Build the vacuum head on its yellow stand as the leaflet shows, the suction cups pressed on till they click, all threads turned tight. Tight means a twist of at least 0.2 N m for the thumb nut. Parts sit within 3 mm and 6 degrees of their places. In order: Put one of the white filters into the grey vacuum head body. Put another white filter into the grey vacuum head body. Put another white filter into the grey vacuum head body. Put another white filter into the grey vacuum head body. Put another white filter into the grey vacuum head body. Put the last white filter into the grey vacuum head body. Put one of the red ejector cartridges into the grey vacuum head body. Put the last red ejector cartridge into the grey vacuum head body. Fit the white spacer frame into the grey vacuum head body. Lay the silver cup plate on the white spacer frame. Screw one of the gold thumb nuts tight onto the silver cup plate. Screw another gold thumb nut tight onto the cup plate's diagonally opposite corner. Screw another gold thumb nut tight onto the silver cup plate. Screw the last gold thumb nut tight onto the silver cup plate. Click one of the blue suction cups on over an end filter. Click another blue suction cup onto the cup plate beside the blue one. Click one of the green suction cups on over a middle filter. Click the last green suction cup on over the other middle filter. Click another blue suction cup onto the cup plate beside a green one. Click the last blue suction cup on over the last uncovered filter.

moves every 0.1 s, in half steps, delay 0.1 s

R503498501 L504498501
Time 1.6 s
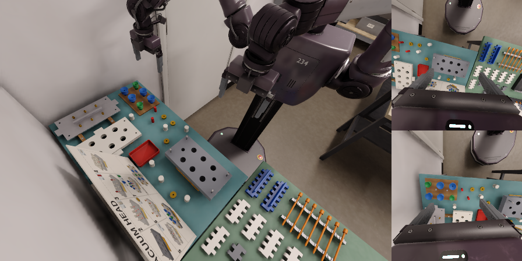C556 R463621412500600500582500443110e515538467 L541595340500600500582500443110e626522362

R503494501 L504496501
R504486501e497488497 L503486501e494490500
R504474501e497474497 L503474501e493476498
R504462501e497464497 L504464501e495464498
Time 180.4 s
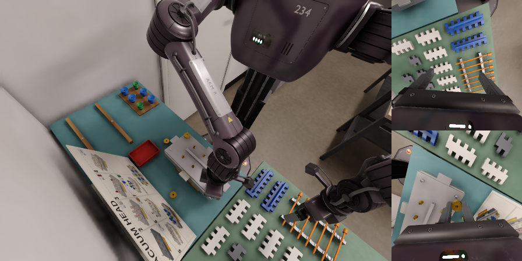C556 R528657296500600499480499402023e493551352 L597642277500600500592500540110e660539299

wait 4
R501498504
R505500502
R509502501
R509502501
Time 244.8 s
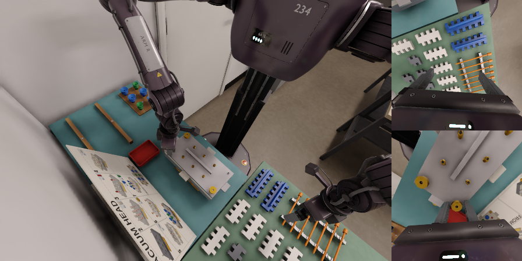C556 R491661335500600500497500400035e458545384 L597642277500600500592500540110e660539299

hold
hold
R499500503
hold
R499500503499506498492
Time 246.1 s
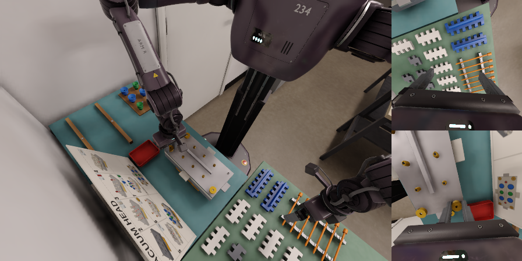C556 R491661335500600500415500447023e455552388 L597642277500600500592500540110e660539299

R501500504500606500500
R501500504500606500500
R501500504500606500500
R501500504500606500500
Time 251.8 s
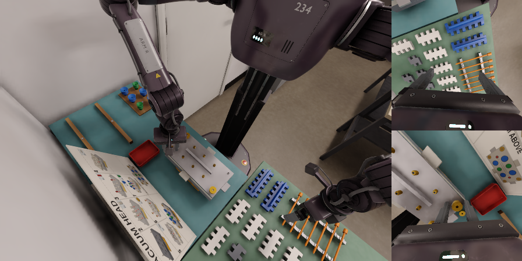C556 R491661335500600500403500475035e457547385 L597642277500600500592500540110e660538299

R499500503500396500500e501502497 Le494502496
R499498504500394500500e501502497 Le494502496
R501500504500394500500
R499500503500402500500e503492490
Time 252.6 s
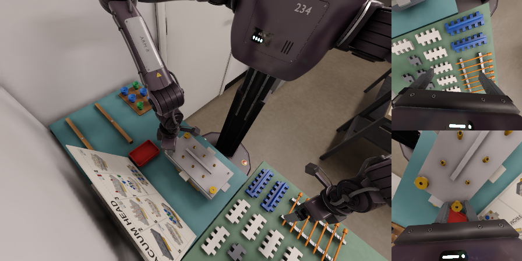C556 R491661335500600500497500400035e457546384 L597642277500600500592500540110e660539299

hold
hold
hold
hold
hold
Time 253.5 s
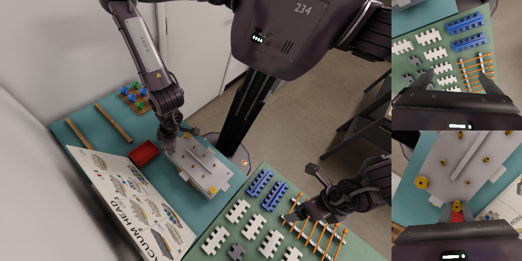C556 R491661335500600500496500400023e457546384 L597642277500600500592500540110e660539299

R499498503500554500492
R499498503500580500500
R499498503500598500500
R499498503500604500500
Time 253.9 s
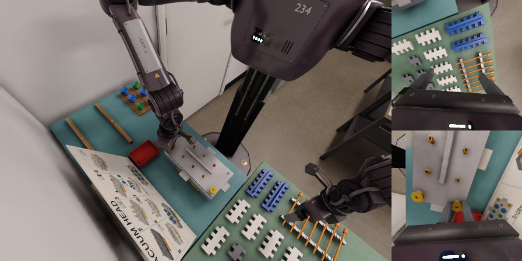C556 R491661335500600500451500413023e456549386 L597642277500600500592500540110e660539299

R499498504500606500500
R499498504500608500500e498518507
R499498504500606500500
R501498504500606500500
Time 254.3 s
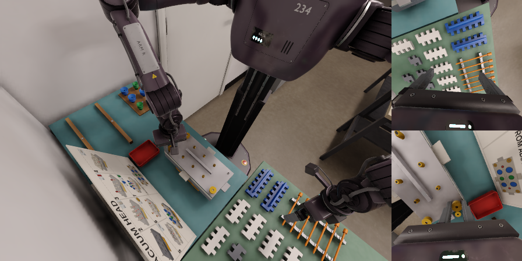C556 R491661335500600500403500475023e455554389 L597642277500600500592500540110e660539299

R501500504500606500500
R501500504500606500500
R501500504500606500500
R501500504500606500500
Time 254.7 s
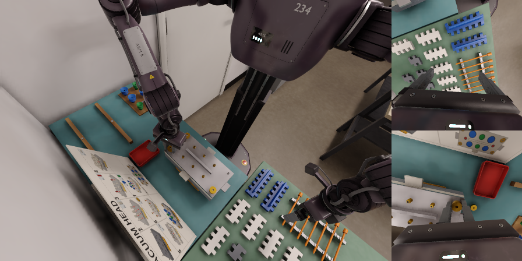C556 R490661335500600500415500553023e455559391 L597642277500600500592500540110e660539299

R501500504500606500500e501516504
R503500503500606500500
R503500503500606500500
R503500503500606500500
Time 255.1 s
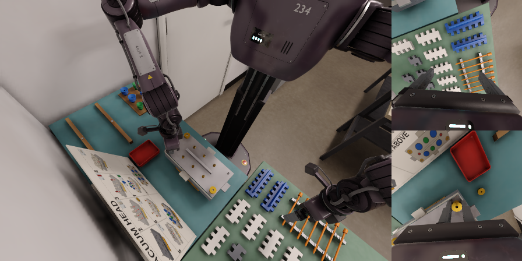C556 R490661335500600500490500600023e455564394 L597642277500600500592500540110e660539299

R503500503500606500500
R503500503500606500500e503514503
R503500501500606500500e502500495
R503500501500606500500e502496493
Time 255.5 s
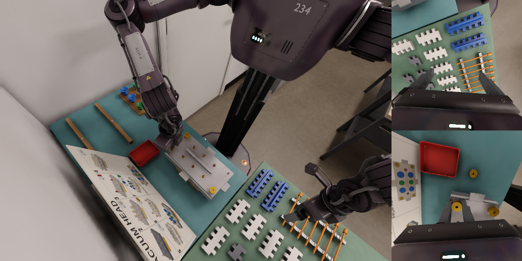C556 R490661335500600500557500582023e455567395 L597642277500600500592500540110e660539299

R503500501500606500500
R503500501500606500500e502502495
R503500501500606500500
R503500501500608500500e501502497
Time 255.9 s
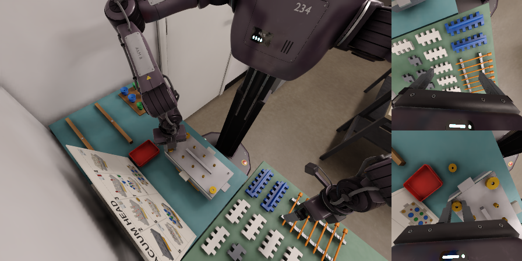C556 R490661335500600500599500516023e455567395 L597642277500600500592500540110e660539299

R500500500500608500500e501498496
R500500500500606500500e501500497
R500500500500598500500
R500500500500562500500
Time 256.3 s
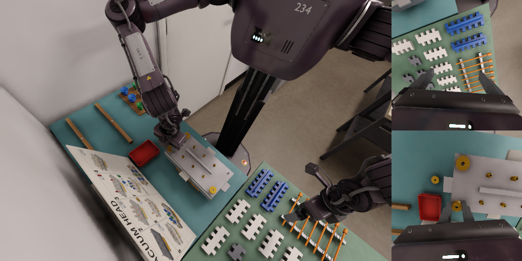C556 R491661335500600500580500439023e455567395 L597642277500600500592500540110e660539299

hold
hold
R500500500500500500500
hold
R500500500500500500512
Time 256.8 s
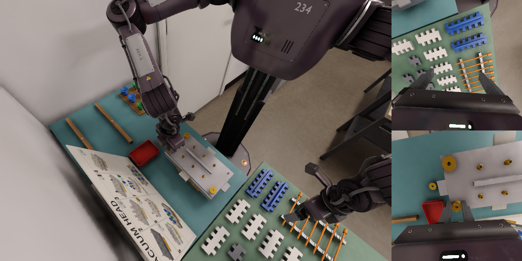C556 R491661335500600500567500426023e456569396 L597642277500600500592500540110e660539299

hold
hold
hold
hold
R499500504500498500500
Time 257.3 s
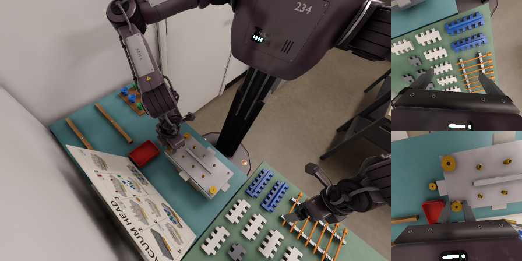C556 R491661335500600500567500425035e456569395 L597642277500600500592500540110e660539299

R499498504500494500500
R499498504500472500500
R501498504498446501500
R501498502500420500500e497486492
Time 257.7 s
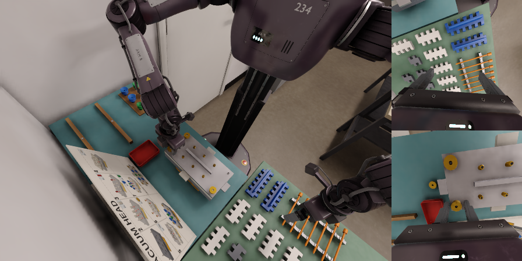C556 R491661335500600500573500432035e456569395 L597642277500600500592500540110e660539299

R499498503500402500500
R500498500500396500500e498478488
R499498503500396500500
R501498502500394500500
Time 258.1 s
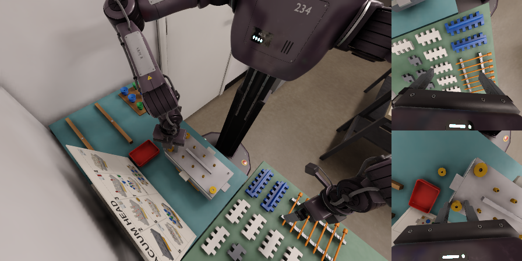C556 R491661335500600500600500495035e455565394 L597642277500600500592500540110e660539299

R499500504500394500500
R501498502500394500500e500478487
R501498502500394500500
R501498502500394500500
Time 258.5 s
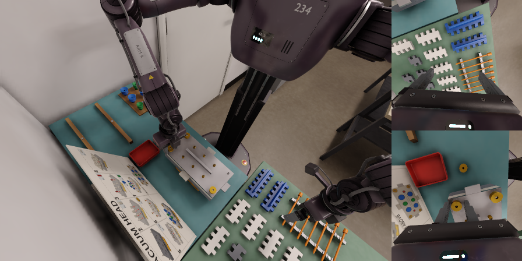C556 R491661335500600500573500568035e455561392 L597642277500600500592500540110e660539299

R499500504500394500500e502476487
R499500503498394501500
R499498503500394500500
R499498503500394500500
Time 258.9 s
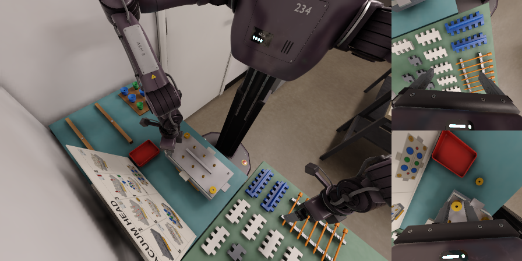C556 R491661335500600500501500600035e455556390 L597642277500600500592500540110e660539299

R499498503500394500500e505478485
R501498504500394500500
R501498502500400500500e507474483
R501500502500424500500
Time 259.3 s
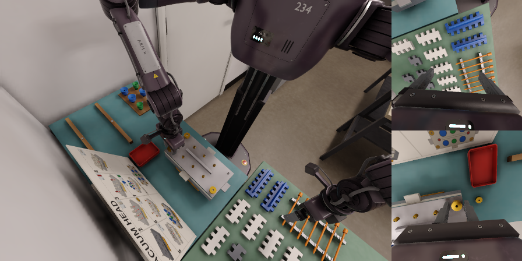C556 R491661335500600500428500570035e456551387 L597642277500600500592500540110e660538299

R501498502499450498500
R499498504499464498500
R499498503500466500500
R499498503498466501500
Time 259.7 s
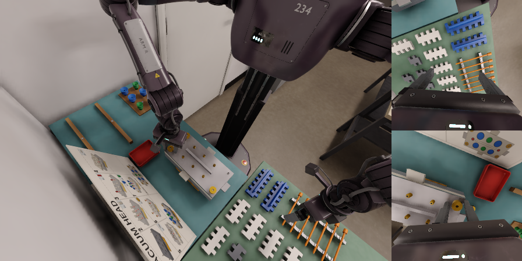C556 R491661335500600500405500531035e457548385 L597642277500600500592500540110e660539299

R499500503498462501500e501502497 Le494498496
R499500503500436500500
R501498502500408500500e503502497 Le492498496
R501498502500396500500e501504497 Le492496496
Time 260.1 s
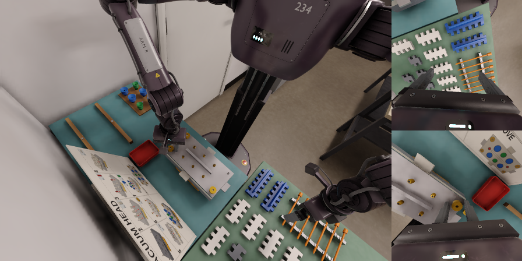C556 R491661335500600500400500495035e457547385 L597642277500600500592500540110e660539299

R499500504500394500500e500508500 Le494498496
R499498503500394500500
R499500504500396500500e501504497 Le494500496
R501498502500394500500
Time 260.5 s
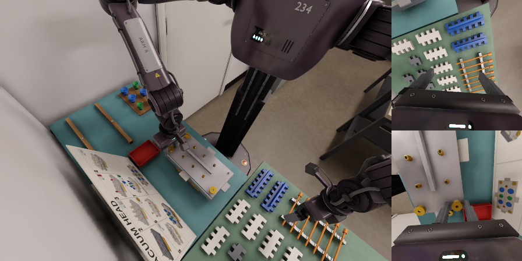C556 R491661335500600500434500425035e457547385 L597642277500600500592500540110e660538299

R501498502500400500500
R501498502500438500500
hold
R499498503
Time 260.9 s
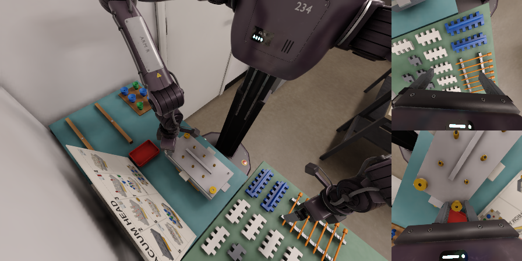C556 R491661335500600500495500400035e458545383 L597642277500600500592500540110e660538299

R499498503500500500482
hold
hold
hold
hold
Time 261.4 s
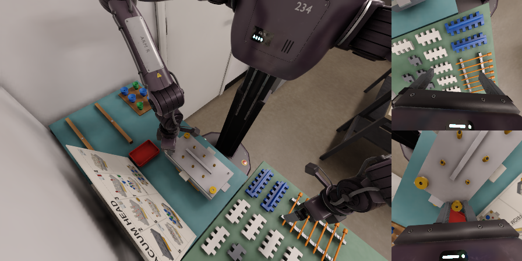C556 R491661335500600500496500400024e458545383 L597642277500600500592500540110e660538299

hold
R499500503498506501492
R499500503498528501500
R499500503500554500500
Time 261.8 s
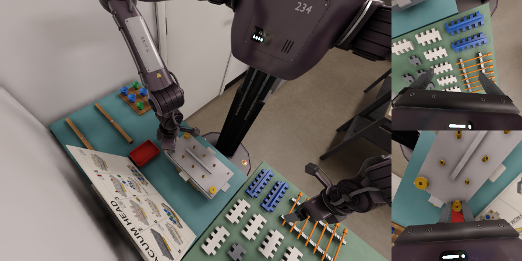C556 R491661335500600500494500400023e458545383 L597642277500600500592500540110e660538299

R499500503500578500500
R499500503498596501500
R499500503498604501500
R499500504498604501500
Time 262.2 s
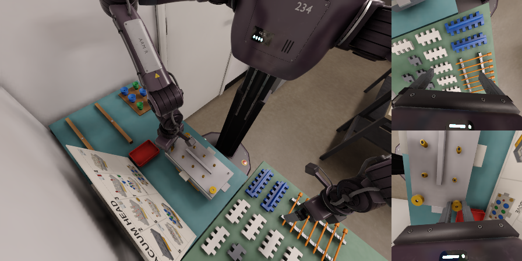C556 R491661335500600500442500419023e456549386 L597642277500600500592500540110e660538299

R501500504498604501500
R501500504500606500500
R501500504500606500500
R501500504500604500500e498518507
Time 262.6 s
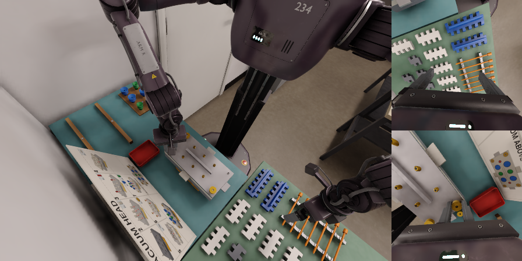C556 R490661335500600500400500496023e455557390 L597642277500600500592500540110e660538299

R501500504500604500500
R501500504500606500500
R501500504500606500500
R501500504500606500500
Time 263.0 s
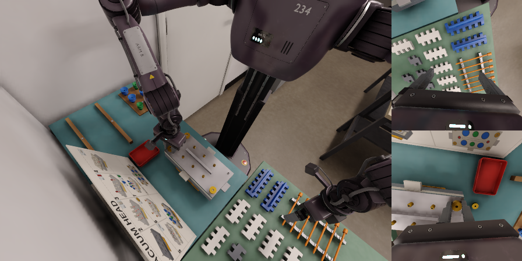C556 R490661335500600500421500561023e455560392 L597642277500600500592500540110e660539299

R501500504500606500500e503516503
R503500503500602500500
R503500503500582500500
R503500503500562500500
